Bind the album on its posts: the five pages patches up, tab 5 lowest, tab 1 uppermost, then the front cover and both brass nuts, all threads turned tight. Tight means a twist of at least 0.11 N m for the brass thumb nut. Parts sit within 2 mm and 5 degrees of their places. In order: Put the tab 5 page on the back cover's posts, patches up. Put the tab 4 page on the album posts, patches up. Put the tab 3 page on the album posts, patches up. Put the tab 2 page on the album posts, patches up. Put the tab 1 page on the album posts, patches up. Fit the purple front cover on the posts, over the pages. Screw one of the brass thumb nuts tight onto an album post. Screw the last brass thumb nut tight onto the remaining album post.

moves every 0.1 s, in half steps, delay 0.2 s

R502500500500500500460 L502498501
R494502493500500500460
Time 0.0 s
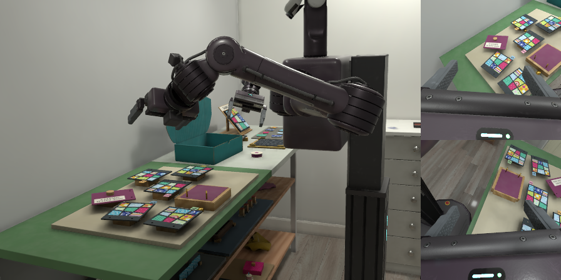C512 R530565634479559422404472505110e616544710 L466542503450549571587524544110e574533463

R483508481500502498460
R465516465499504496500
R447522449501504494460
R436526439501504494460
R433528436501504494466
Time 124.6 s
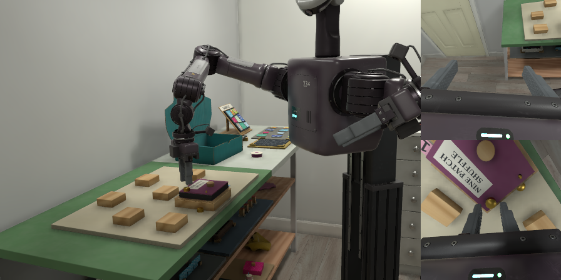C512 R478600571500600500551500414030e498507639 L555542431415549520535523591110e662533474

R500498502500392500500e506478490
R502498501500392500500
R503498503500392500500e507478488
R503500503500392500500
R500500502498392500500e509478487
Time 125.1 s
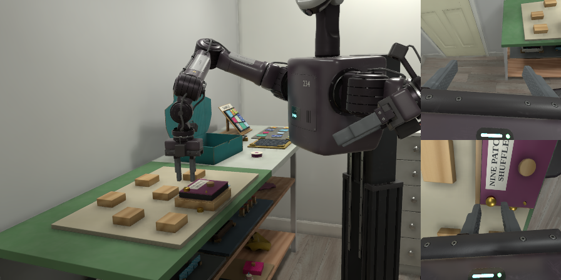C512 R478600571500600500600500496033e500502637 L555542431415549520535523591110e662533474

R500500502498392500500
R500498502500392500500e501496496
R502498501500392502500
R500500502500390502500e498502499
R500498502500392500500
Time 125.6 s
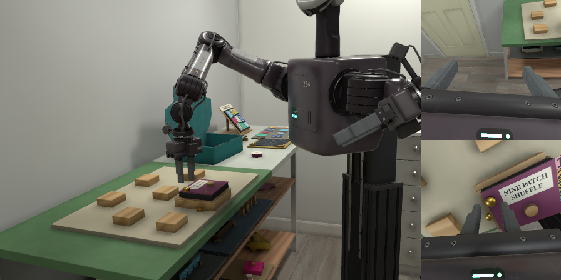C512 R478600571500600500554500584033e502498635 L555542431415549520535523591110e662534474

R503498503500392500500e498504500
R500498502498392500500
R501500504500400500500e501496496
R501498504500438500500
R502500501500478500500
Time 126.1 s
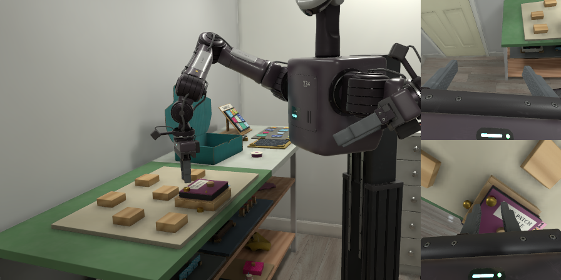C512 R478600571500600500456500590033e502498635 L555542431415549520535523591110e662533474

hold
hold
R509498494500492500500
R515498484500480500500
R521498474498472500500
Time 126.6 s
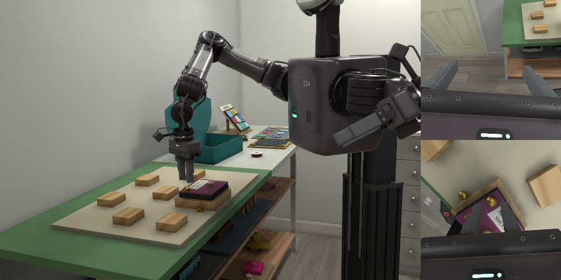C512 R478600571500600500440500580033e502497634 L555542431415549520535523591110e662533474

R524500472498468500500
R524504472500468500500
R524508472500468500500
R524518472500468500500
R522530472500470500500
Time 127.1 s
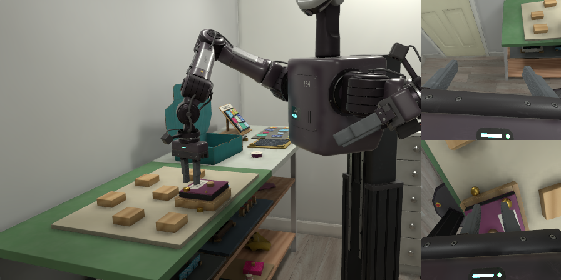C512 R484601563500600500420500560033e502496627 L555542431415549520535523591110e662533474

R516548480500478500500
R512560489498486500500
R505552497498492500500
R502538501
R501520504
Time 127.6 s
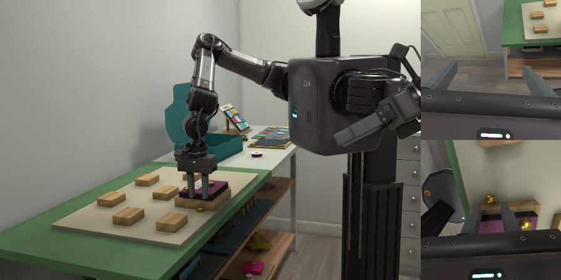C512 R488613557500600500409500541033e499503619 L555542431415549520535523591110e662533474

hold
hold
hold
hold
R500504502
R500512502
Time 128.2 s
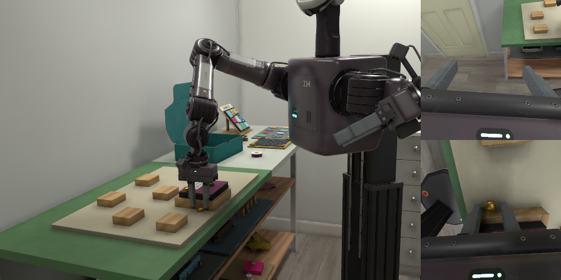C512 R488616557500600500409500540033e498504619 L555542431415549520535523591110e662533474

R502514501
R502512501
hold
R500502502
R500500502500500500467
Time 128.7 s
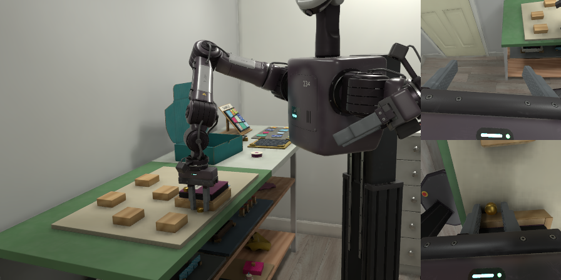C512 R488620557500600500409500541033e497506618 L555542431415549520535523591110e662533474

hold
hold
hold
hold
hold
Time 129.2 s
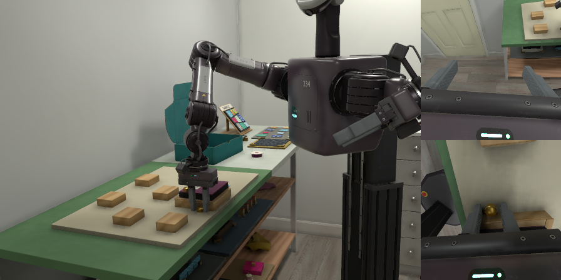C512 R488620557500600500409500541020e497506617 L555542431415549520535523591110e662533474

hold
hold
R502478501
R502456501
R501434504500498500500
R501422506500492500500e522450515
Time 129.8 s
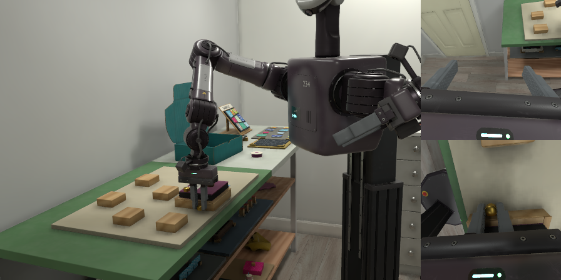C512 R488615557500600500409500540019e498504619 L555542431415549520535523591110e662533474

R505430505500480500500
R508448506500470500500
R506470507500466500500
R504486507500466500500
R504496509500466500500
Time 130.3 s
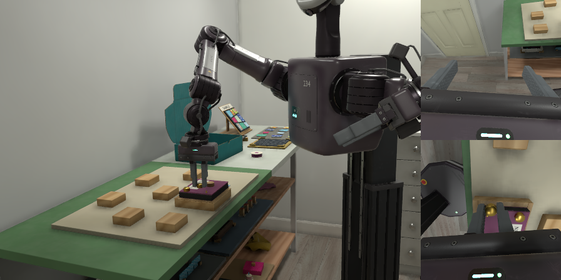C512 R489599558500600500402500521019e503493623 L555542431415549520535523591110e662533474

R506496509500464500500
R506496509500464500500
R506498509500466500500
R506498507500466500500
R506498507500464500500
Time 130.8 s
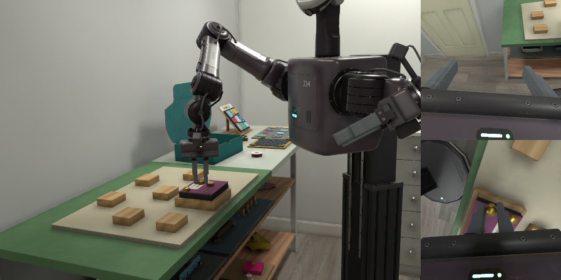C512 R490599559500600500401500487019e505490623 L555542431415549520535523591110e662533474

R506498509500464500500
R506498509500464500500e498506507
R506498507500466500500e496506507
R506498509500466500500
R506496509500464500500
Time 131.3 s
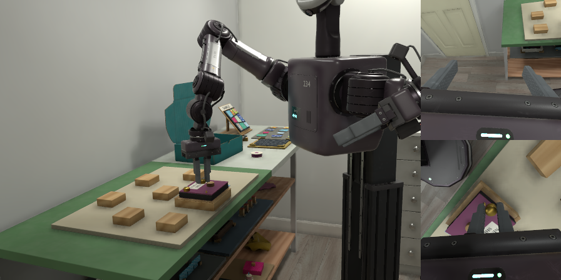C512 R492598561500600500411500454019e505490625 L555542431415549520535523591110e662534474

R506496507500464500500
R506498507500466500500e499502504
R506498509500466500500e494510510
R506498509500464500500e498504507
R506498507500464500500
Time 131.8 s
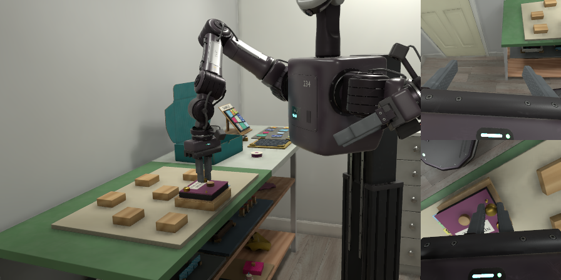C512 R493598562500600500432500427019e506489626 L555542431415549520535523591110e662534474

R506498507500466500500
R506496507498466500500
R506496507498470500500
R504498507500476500500
R503498505500486500500
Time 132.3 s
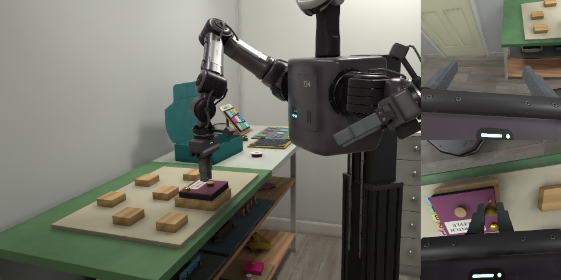C512 R494597564500600500459500409019e507488627 L555542431415549520535523591110e662533474

hold
hold
R500514502
R499526502
R499530502
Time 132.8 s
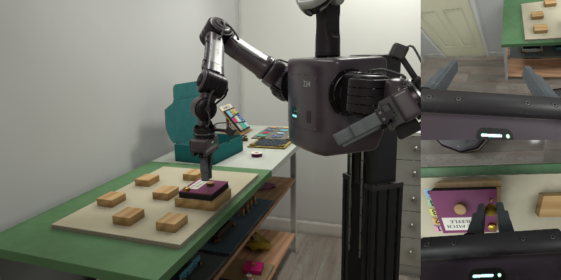C512 R495599564500600500465500406019e507488627 L555542431415549520535523591110e662533474

R500526502
R502520501
R503514503
R501512504
R500510502
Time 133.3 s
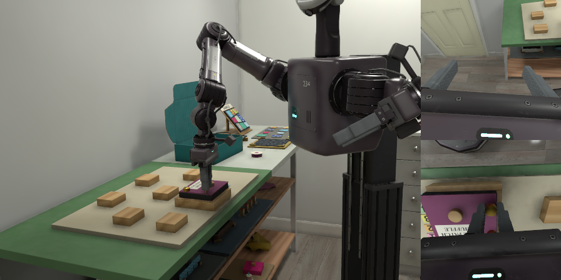C512 R494605564500600500465500407019e504491625 L555542431415549520535523591110e662533474

R500506502
hold
hold
R502502501500546500500e484528512
R500502500500592500500
R500502500498608500500
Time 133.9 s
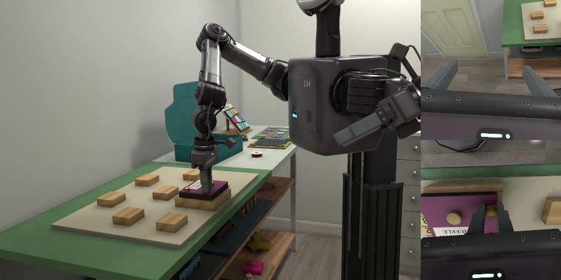C512 R494607564500600500452500412019e503494626 L555542431415549520535523591110e662534474

R500502500498610500500
R500502500500610500500
R500502500500610500500
R498502500498610500500
R498502500498612500500e492522508
